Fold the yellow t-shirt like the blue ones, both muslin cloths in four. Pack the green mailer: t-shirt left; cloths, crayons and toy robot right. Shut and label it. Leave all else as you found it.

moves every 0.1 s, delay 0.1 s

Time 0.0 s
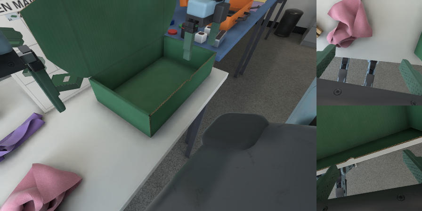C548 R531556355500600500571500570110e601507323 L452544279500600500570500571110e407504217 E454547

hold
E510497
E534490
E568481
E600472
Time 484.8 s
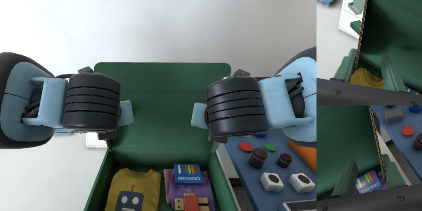C532 R537566332522568570595501469043e600516279 L469566334482568571597499525042e402526286 E500531

R495500503500498500500 L506500502500502500500
R496500502 L504500502
R498500501
L501500501500501500497
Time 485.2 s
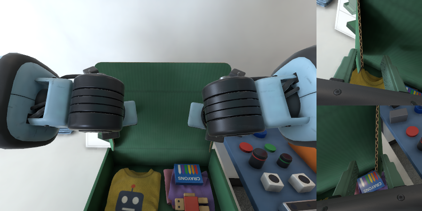C532 R536566333521568570596501471040e600516279 L471566335483568571597499523042e403527286 E500531

hold
hold
hold
hold
R502500498500498500506 L498500498500501499506
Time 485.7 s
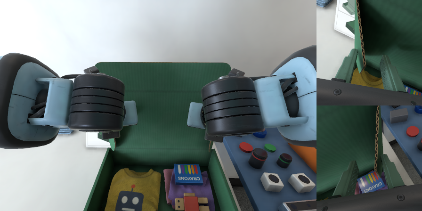C532 R535566333521568570596501471040e599516279 L471566335484568571597500522040e403527286 E500531

R505501496499496500515 L495500497500502499515
R508500495499495500500 L491500496500504500500
R511500495500495500508 L489500495500505500509
R515498495500495500500e520500487 L484498496500504500500e479499487
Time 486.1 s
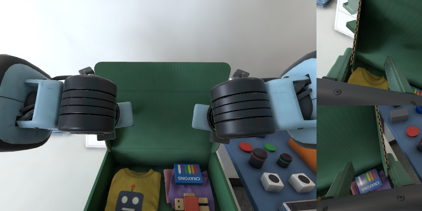C532 R538566331517568571597501476062e605517276 L468566334487568572598499518062e397527284 E500531

R518497495500496500506 L481496496500504500506
R515495495500496500500 L485494495500504500500
R510494494500497500500 L490494495499503500500
R505492493 L495493493
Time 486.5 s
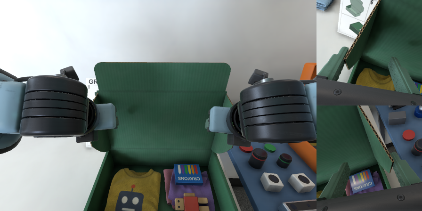C532 R544565330512568572598501482070e612518272 L462564332491568573599499513070e390527280 E500531

R501491491 L499491491500501500500
R500490489 L500489489
R499488487 L501488487
R498486486 L502487486
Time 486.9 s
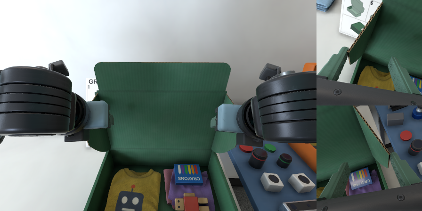C532 R545561326512568572599501483070e614516269 L461561328493568573599499511070e388526277 E500531

R498486485e501500499 L502486485
R497487486 L502486486
R497488488 L502488487e502488496
R497489490 L502490489
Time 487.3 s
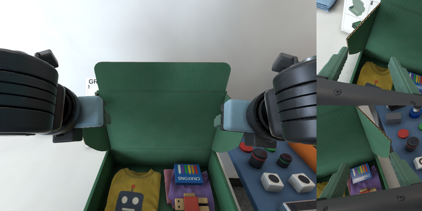C532 R544554319512568572599501483069e614514267 L462554321493568573599499511070e388521276 E500531

R498492491 L501492491
R499496495 L501496496
L501499499
hold
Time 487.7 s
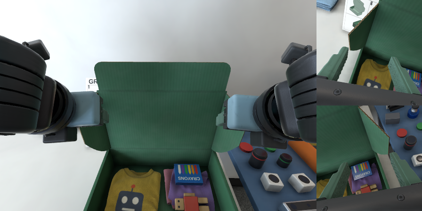C532 R543551316512568572599501483069e614512267 L462551318493568573599499511070e389519275 E500531

hold
hold
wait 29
R500499500 L500499500
R499494500e500508506 L500494500e501507505
